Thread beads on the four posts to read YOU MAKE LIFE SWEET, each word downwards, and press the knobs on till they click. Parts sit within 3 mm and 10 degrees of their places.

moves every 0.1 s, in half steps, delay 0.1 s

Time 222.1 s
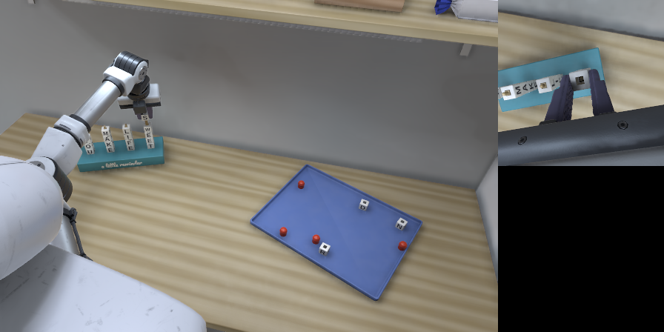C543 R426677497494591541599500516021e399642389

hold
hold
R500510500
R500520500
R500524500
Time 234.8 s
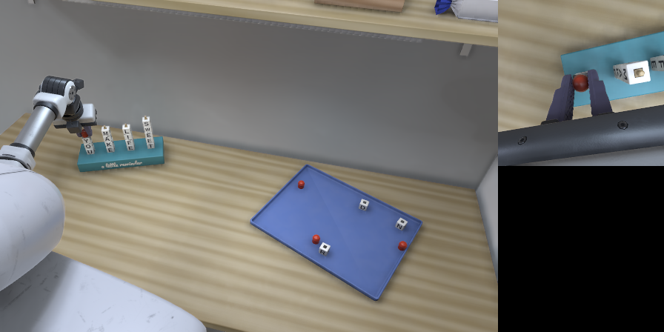C543 R380688490493590542599500516019e382650376

R500514502
R500508502
R500502500
R500496500
hold
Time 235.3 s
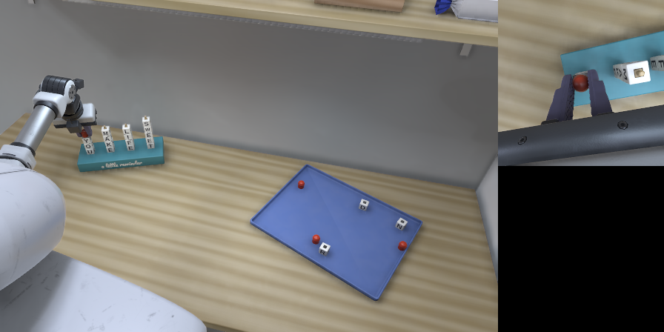C543 R380688490493591541599500516019e382649377

hold
R500496500500500500513
hold
hold
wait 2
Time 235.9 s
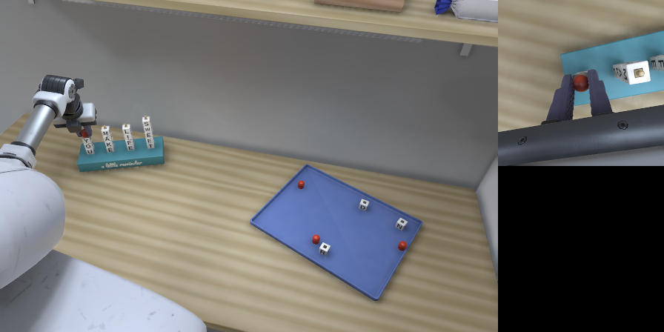C543 R380688490494591541599500516023e382649377

hold
hold
hold
hold
R502478500
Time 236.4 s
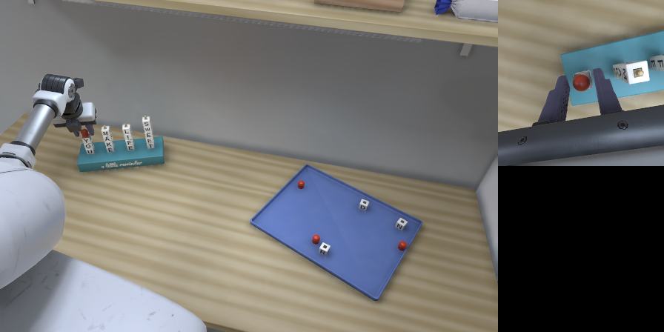C543 R380688490494591541599500516032e382649377

R504458499
R522448496
R543456492
R575470489e497492494
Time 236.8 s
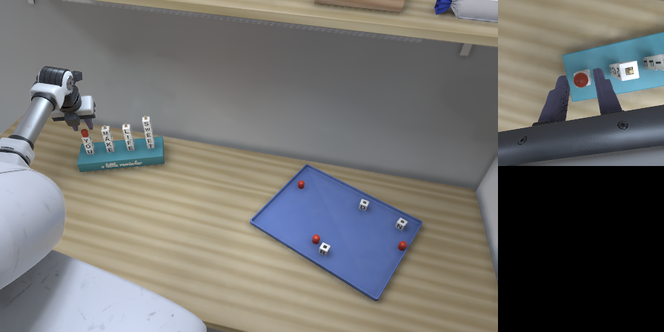C543 R383680490494591541599500516032e383644377

R599486483
R610502481
R610510481
R612512481500502500500
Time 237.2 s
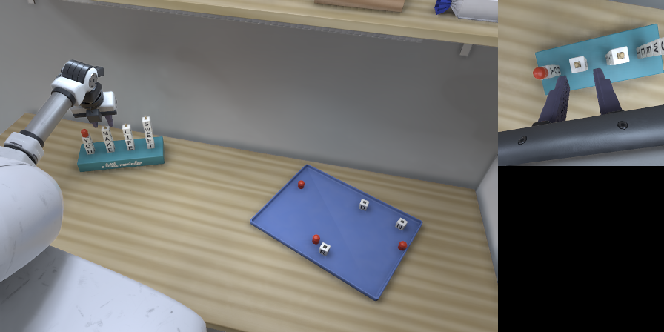C543 R403677486493591541599500516032e383644377

R612514481
R610518481
R610520481500500498500
R610522481
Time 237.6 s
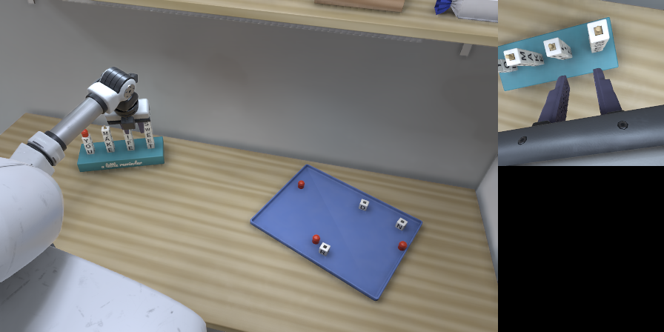C543 R426681482494591541599500515032e387645381

R608524481
R610524481
R610524479
R610522479500502500500
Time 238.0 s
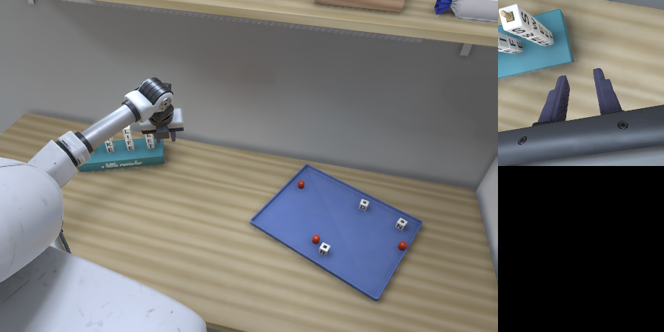C543 R449685478494591541599499515032e395646387

R610522481
R610524481
R610524481
R610522481e566516531
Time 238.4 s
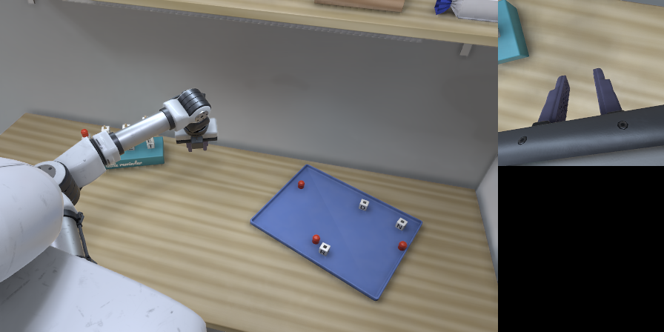C543 R472690473495591541599499514032e407647394

R610522481e570514529
R608524481
R608522481
R610522481
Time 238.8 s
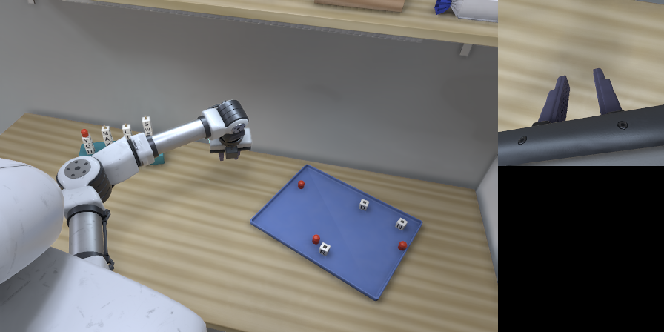C543 R495695469495591541599499514032e423649400

R610522481
R610524481500502500500
R608524479
R606522480
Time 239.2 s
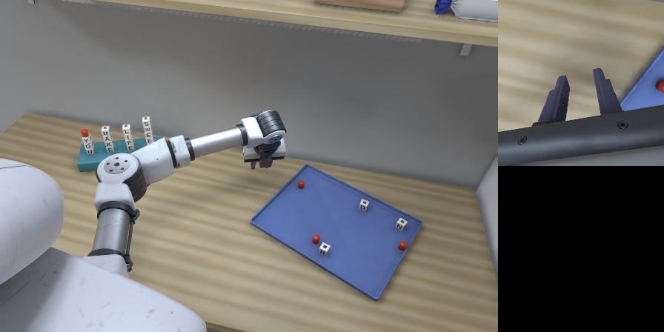C543 R518700465495591540599499514032e442651402

R601520483
R589518485
R571514488
R551510491
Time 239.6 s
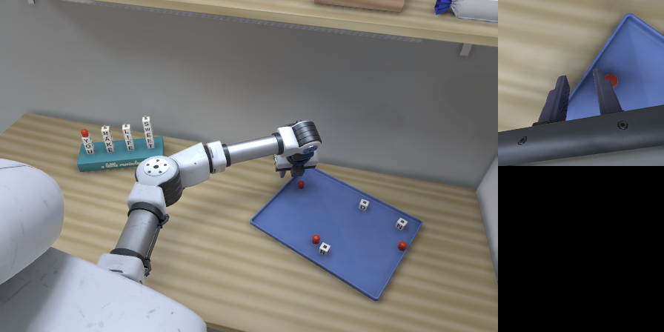C543 R538704461495591540599499514032e459652401

R534506494
R518504497
hold
hold
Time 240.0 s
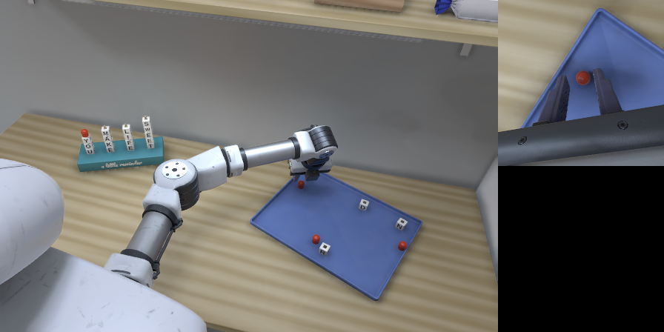C543 R544705460495591540599499514032e464653401

hold
R498508500
R500518500
R500528500
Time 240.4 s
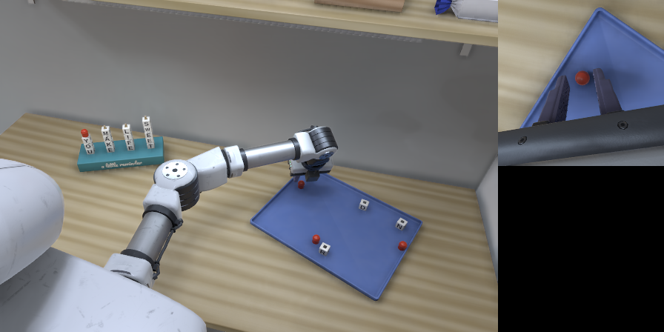C543 R544707460495591541599499514032e463653401

R500530500
R500526500
R500516500
R500508500
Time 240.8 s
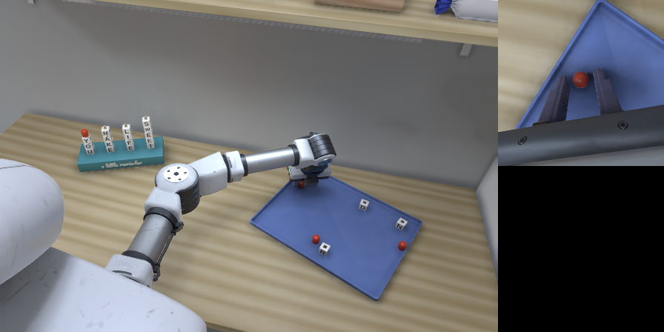C543 R544712460495591540599499514032e464656401

hold
hold
R500500500500500500468
hold
hold
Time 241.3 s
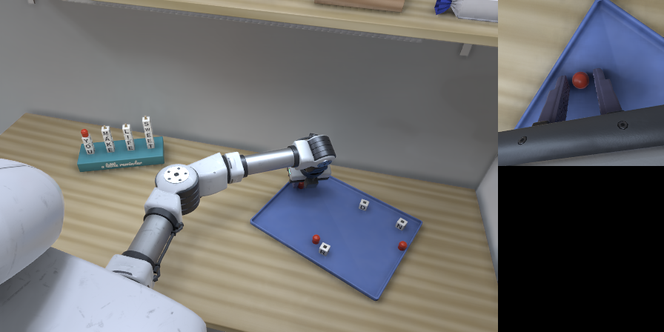C543 R544713460495591540599499514031e464656401

hold
hold
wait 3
R500478500
R496456501
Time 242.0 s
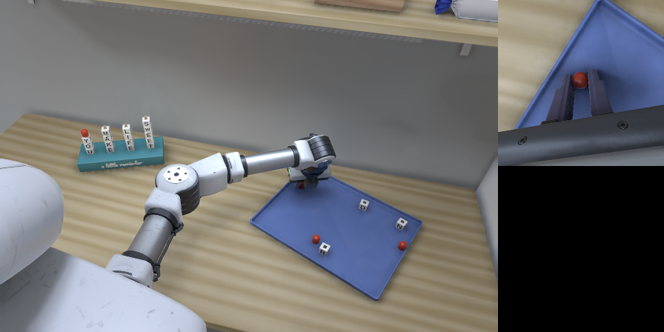C543 R544712460495591540599499514019e464656401

R484440503
R465442506
R435450513
R410460520
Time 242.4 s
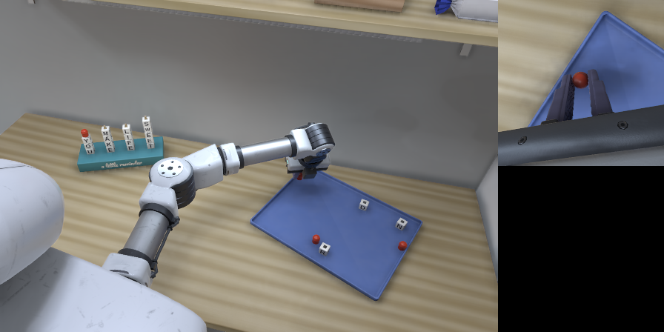C543 R539701461495591541599499514019e456650402

R394470522
R392476523
R392480523e410496495
R392480523e413498491
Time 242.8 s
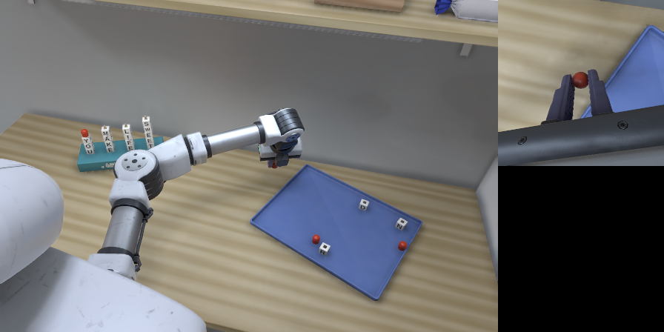C543 R517695466495591541599499513019e437647402

R390480523e414496486
R392478523e420492483
R392480523500498500500e421494479
R392480523e425498476
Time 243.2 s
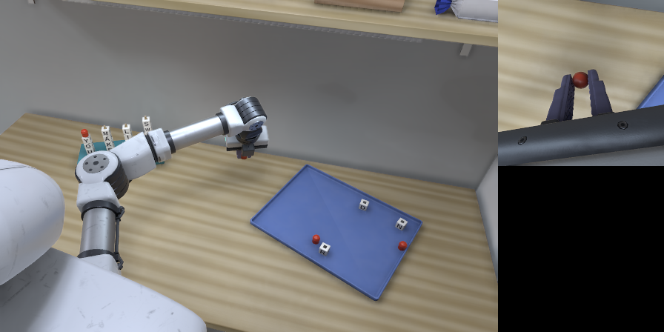C543 R495690471495591541599499514019e419646398

R390480523
R392480523
R392480523
R392478523
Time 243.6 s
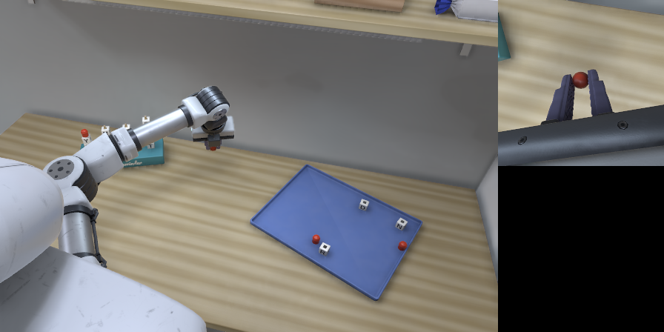C543 R472686475495591541599499514019e405645393

R392478523
R392480523
R392480523500498500500
R390478523
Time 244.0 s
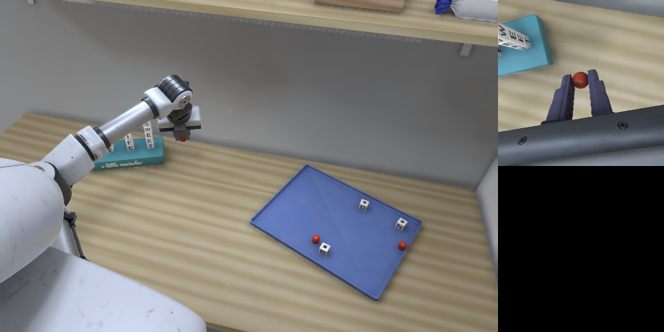C543 R450682480495591541599499514019e395644387

R392478523
R392480521
R392484521
R390486523
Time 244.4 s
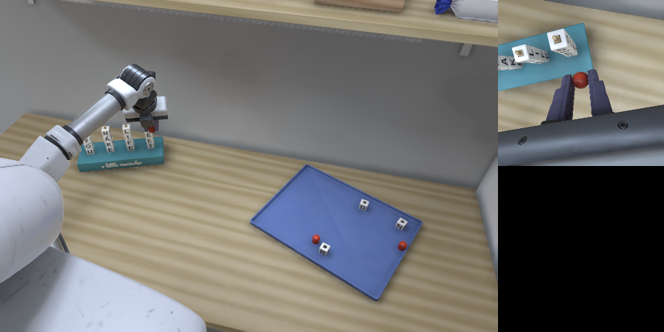C543 R427677485495591541599499515019e389643382

R394490522
R400494521
R414500517500498502500
R429504514
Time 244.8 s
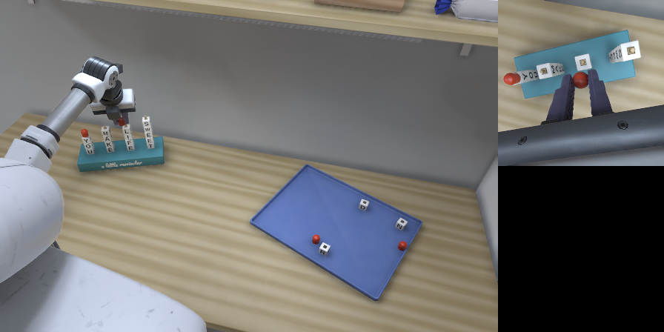C543 R406675490495591541599499515019e387643380

R449506511
R467504508
R482502503
hold
